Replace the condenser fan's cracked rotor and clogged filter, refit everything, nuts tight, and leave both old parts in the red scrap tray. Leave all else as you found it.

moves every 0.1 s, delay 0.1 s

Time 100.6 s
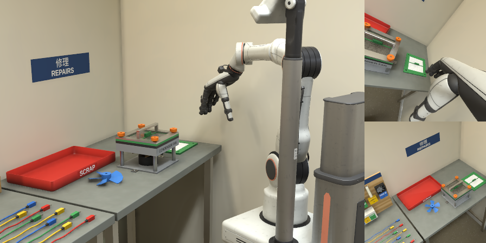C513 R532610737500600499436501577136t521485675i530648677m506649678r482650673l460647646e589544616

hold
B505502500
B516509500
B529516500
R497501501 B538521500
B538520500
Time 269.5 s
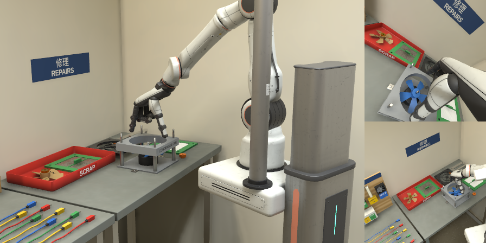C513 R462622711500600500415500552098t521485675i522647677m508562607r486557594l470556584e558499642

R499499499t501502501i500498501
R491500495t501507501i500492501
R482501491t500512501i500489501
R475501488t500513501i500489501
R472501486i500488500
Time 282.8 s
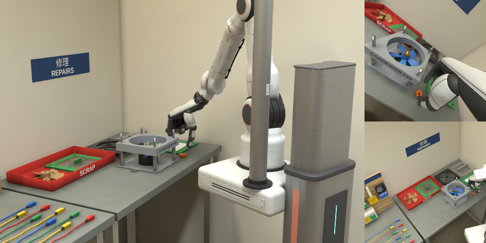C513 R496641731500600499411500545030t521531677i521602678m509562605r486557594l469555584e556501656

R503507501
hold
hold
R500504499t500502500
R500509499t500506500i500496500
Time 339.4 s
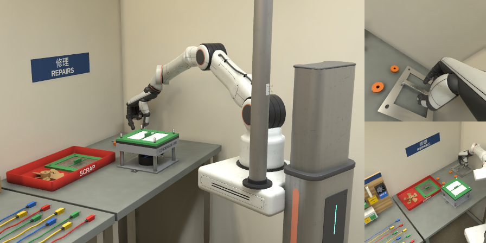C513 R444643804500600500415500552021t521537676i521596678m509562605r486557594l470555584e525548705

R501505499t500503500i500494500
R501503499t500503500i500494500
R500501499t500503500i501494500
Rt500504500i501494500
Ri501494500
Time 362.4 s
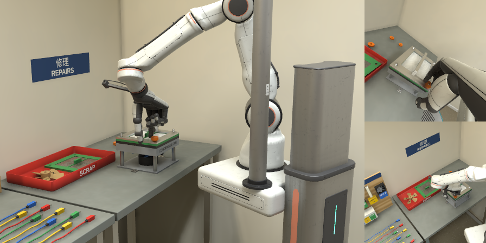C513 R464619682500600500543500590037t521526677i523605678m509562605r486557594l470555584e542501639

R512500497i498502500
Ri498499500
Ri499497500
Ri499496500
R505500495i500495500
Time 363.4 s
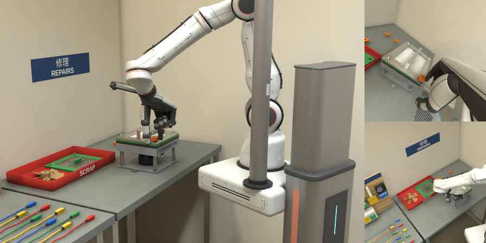C513 R470620673500600501545499590039t521525677i520609678m509562605r486557594l470555584e548500637

R481499494i502492500
R479500503i502496500
R484500511i500501500
R491499516i499504500
R495498514i499505500
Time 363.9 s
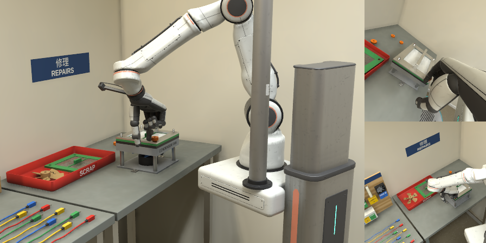C513 R461620675501600500544500590036t521526677i522603678m509562605r486557594l470555584e540502638

R495498507
R499499508
R507499519
R520499523
R533500517
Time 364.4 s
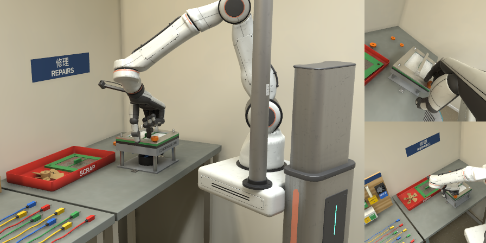C513 R463620684500600500544500590038t521526677i521607678m509562605r486557594l470555584e542502640

R530500508501490501500
R516500503501471500500
R505499500501458500500
R502499500501454500500
R502499499501464500500
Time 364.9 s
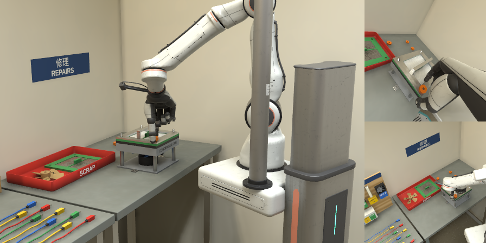C513 R471620686501600499491501600038t521526677i521607678m509562605r486557594l470555584e564499637

R502498499501483501500
hold
hold
hold
hold
R501501500500483500500t500504500i500498501
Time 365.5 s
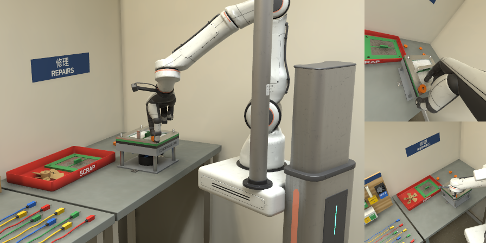C513 R471620686500600500476500597038t521526677i521607678m509562605r486557594l470555584e569499635

R501501500500466499500t500506500i500496501
R502500501500468500500t500506500i500495500
R501499501500478501500t500505500i500493500
R501499500500485501500t500505500i500493500
R501499500500488501500t500505500i500494500
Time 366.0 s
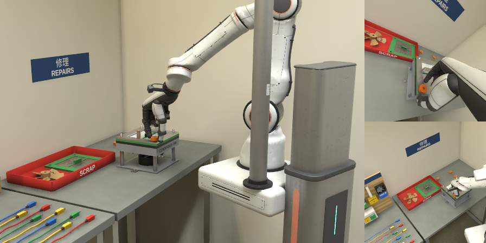C513 R471620686501600500436501577028t521532677i522601678m509562605r486557594l470555584e578500631

R501499500500488501500t500505500i500493500
R501500500500488500500t500505500i500493500
R501500501500488500500t500505500i500493500
R501500501499488500500t500505500i500493500
R502499500499488500500t500505500i500498499
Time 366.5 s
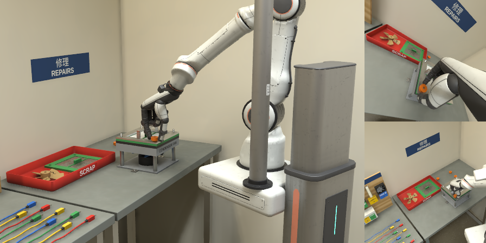C513 R471620686501600500420500560016t521540677i522592679m509562605r486557594l470555584e578500629

R501499500500489500500t500505500
R501500500500489501500t500505500i500499499
R501500499500489501500t500505500
R501500500500489500500t500503499i500497499
R501500500500489500500t501515495i502483495m500500497r500501497l500501498
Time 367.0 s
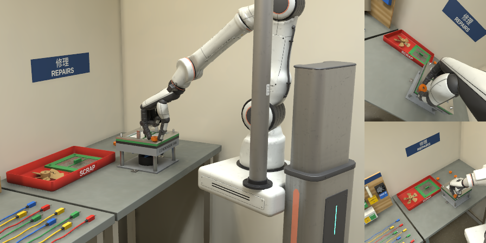C513 R472620686500600501409500542010t522546677i522592678m509562605r486557594l470555584e576500629

R500500500499488500500t502527490i504471490m500499495r500500496l501500496
R501499499499488500500t503533487i506466487r500500496l501501496
R501499499500488500500m500500495r500500496l501501496
R501499499500484500500i506466487m500500495r500500496l501501496
R501499499500479500500r500501496
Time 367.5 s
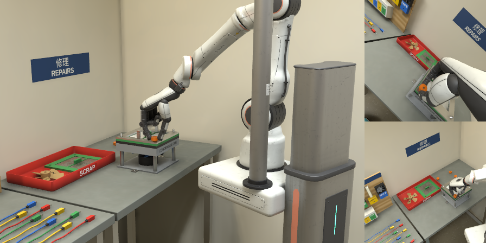C513 R472620686501600501402500520007t521548676i522590678m509562599r486557588l470557579e572499630

R501499499499477500500m500500496r500501496l500501497
R501499499499476500500m500500496r499501496l500500497
R501500499499470500500m500500496r499501496l500501497
R501500499500461499500m500500496r499501497l500501497
R501500498500455499500
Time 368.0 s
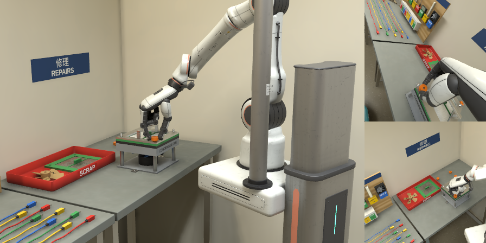C513 R472620686500600501403500478007t521547676i522590678m509562593r486558583l470557575e564499637

R501500498499453499500t505533487i506467487m500501497r500502498l500501498
R502500498498465499500
R502500498498483498500
Ri506469488m500501499r499502499
hold
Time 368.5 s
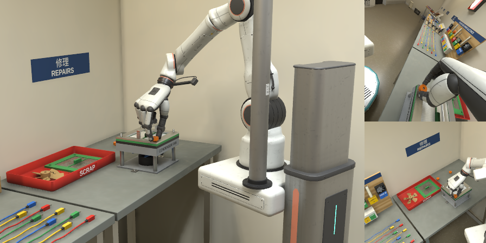C513 R471620686499600500437500422008t521546676i522588678m509563589r486560580l469559572e550501652

hold
hold
Rt510534487
hold
R502500497500507500500
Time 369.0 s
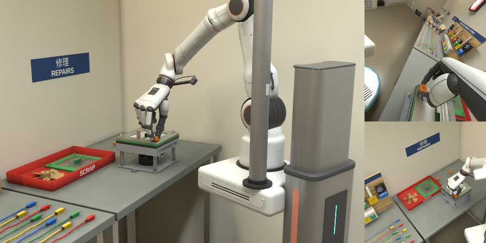C513 R471620686500600500437500422008t517547676i527588678m509564589r485561579l469559572e550501652

R502500497500518500500t512535487
R502500497500530500500
R502500497500540500500
R503500497500543500500t512535486i500470487
R502500497501540500500
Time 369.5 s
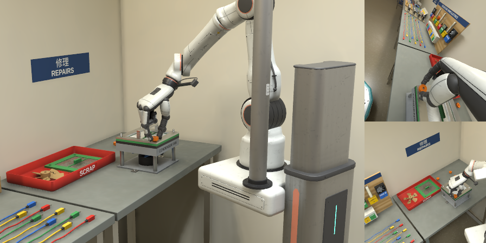C513 R471620686500600499408500462008t518546676i527588678m509564589r485561579l469559572e561499640

R502500498501536500500
R502500498501528501500i505470489
R502500498501520501500
R501500498501516500500
R501500498501515500500t505533487i506468487
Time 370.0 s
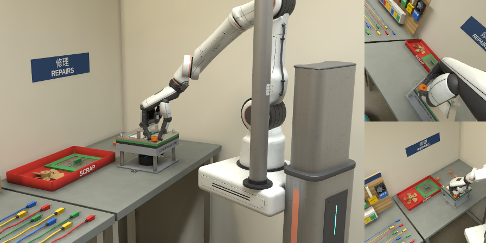C513 R472621686500600499401500511008t525548676i522590678m510564589r485561579l469559572e570499632

R501500498500515500500
R501500498500515500500
R501500498500514499500
R500500498501512500500
R500500498501511500500
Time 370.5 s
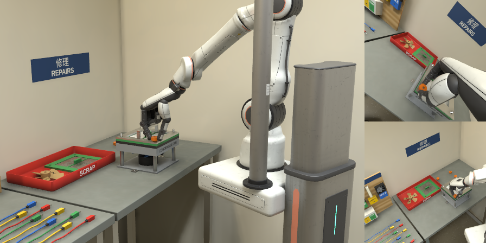C513 R472621686500600499408501540008t525548676i523590678m509564589r485561579l469559572e576500629

R500500498500511500500
R500500499500511500500t504532487
R500500499500511500500
R500500499500511500500
R500500499501511500500
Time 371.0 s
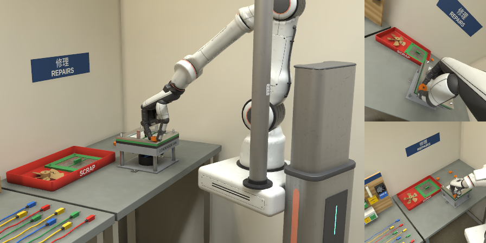C513 R472621686500600499418501558008t524548676i523590678m509564589r485561579l469559572e578500629

R500500499501511500500
R500500499500514500500
R500500499500518500500
R499500499500520500500
R499500499500520500500
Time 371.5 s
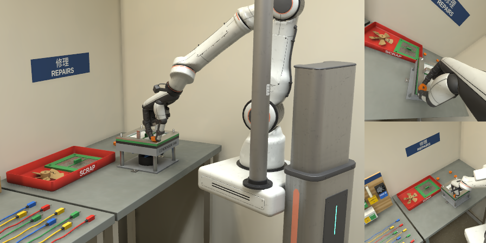C513 R472621686500600500437500578008t525548676i523590678m509564589r485561579l469559572e577500632

R499499500500523500500t502532487i504467487
R499500500500533500500
R499500500500543500500
R499499500500547499500
R499499500500545499500
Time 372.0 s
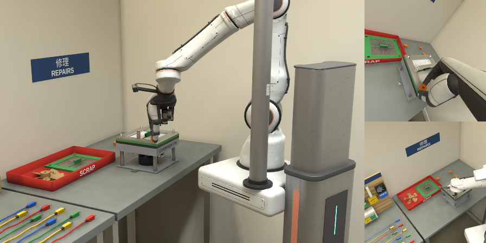C513 R471621686499600500494500600008t525547676i522589678m510564589r485561579l469559572e561499637

R500500501500538499500
R500499501499530499500
R500499501499527500500t501533488
R501499501500526500500
R501499501500526500500
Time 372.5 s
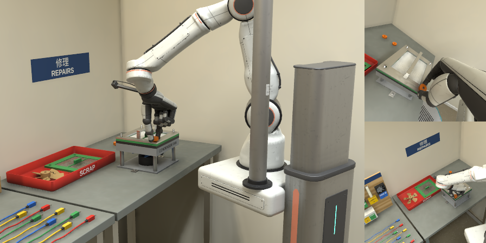C513 R471621685500600500555500583008t525547676i522589677m510564588r485561579l469559572e543501640

R501499501499524500500t500534487
R501499500499516500500
R501499500500507500500
R502499500500502500500
hold
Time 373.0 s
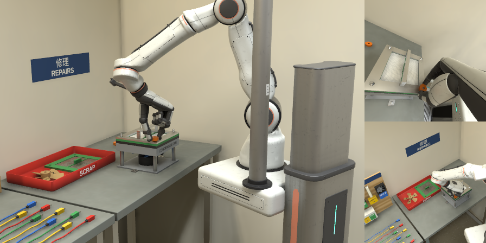C513 R471621686500600500578500563008t523547676i522589677m510564588r485561579l469559572e536503642

hold
Rt501524492i504477492
Rt500507498i501493498
Rt500499500i500501500
Rt500499500i500501500
Rt500499500i500502500
Rt500498500i500502500
Rt499492500i500506500m500500503r500499502l500499502
Rt498489499i500508500m500499507r500498506l501498505
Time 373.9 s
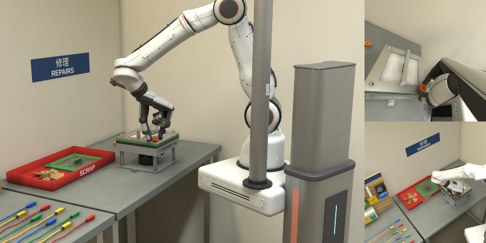C513 R471621685500600500578500563014t524543677i522592678m509564589r485561579l469559572e536503642

Rt498492500i500505500m500496508r501495507l500498504
Rt499497500m499498511r500498508l501498507
R501499501500496500500m499500509r500500505
R500499502500477500500r500501505l501500504
R500499502500459500500t499501500m500500503r500500503l501500502
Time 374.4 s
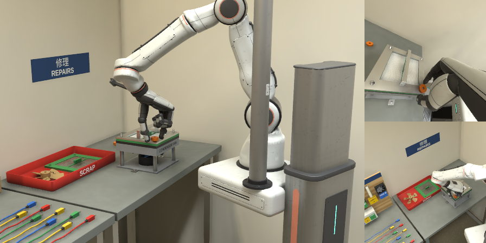C513 R471621686500600500567500574025t522534677i522599678m509561603r486558590l469556581e540502641

R501498501500451500500m500500502r500500503l500500502
R502498500501450501500r500499502l500500502
R502499499501451501500l500500502
R502500499501451501500m500501501
R502500499501456501500l501499501
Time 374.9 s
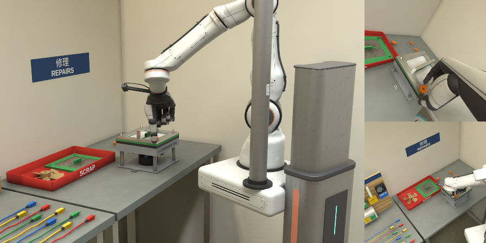C513 R471621686501600500482501598024t521535677i522599678m509561605r486557593l469556584e566499636

R503499499500460501500
R502499500500469501500
R501498501501485502500
hold
R501499500500500501500
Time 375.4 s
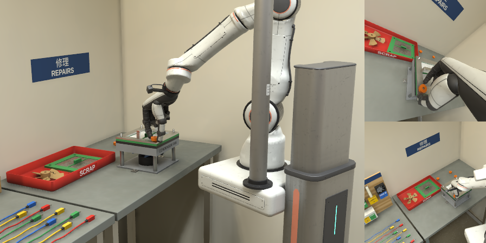C513 R471621686501600500441500581024t521535677i522599678m509562605r486557594l470555584e576499633

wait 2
Rt500502500
Rt500505500i499496500
hold
Rt500504500i500496500
Rt500504500i500495500
